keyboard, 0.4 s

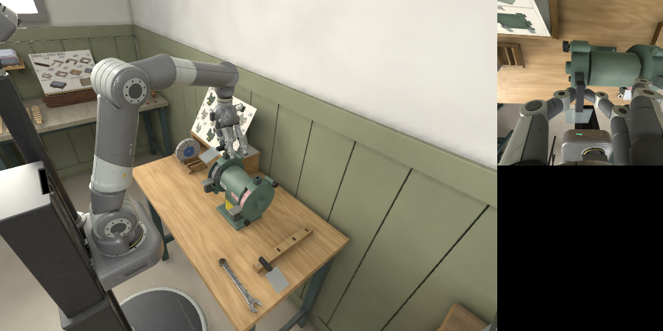R -70 550 910, 0 100 -4, 63 -3 -78, 9, tips 0 -18 175, 30 103 173, 0 15 178, -30 98 176. Base. Camera 882, 3 58 81, 100 -5 0

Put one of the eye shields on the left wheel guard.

> f5 x9
